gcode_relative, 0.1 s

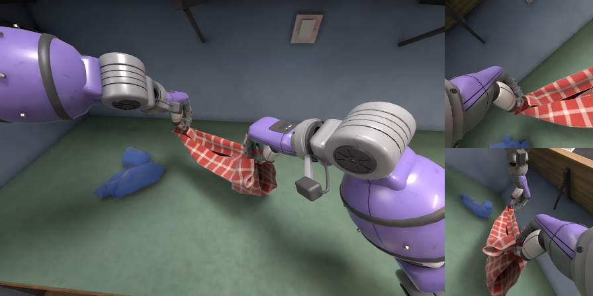R 473 -23 208, 30 13 -94, 62 72 30, 0, tips 16 42 123, 21 57 125, 4 56 124, -13 52 122. L 568 175 209, 18 -1 -98, -97 14 -18, 0, tips 16 -45 122, 21 -58 125, 4 -59 125, -13 -53 121. Base. Head 8 42. Camera 177 11 494, 74 10 -67, 14 -99 0

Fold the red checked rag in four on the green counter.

T1 G91 G1 X1.1 Y-3.3 Z9.1 A-0.8 B0.6 C0.2 S0.0
T2 G91 G1 X-2.8 Y-0.6 Z9.3 A0.4 B-0.5 C-3.2 S0.0
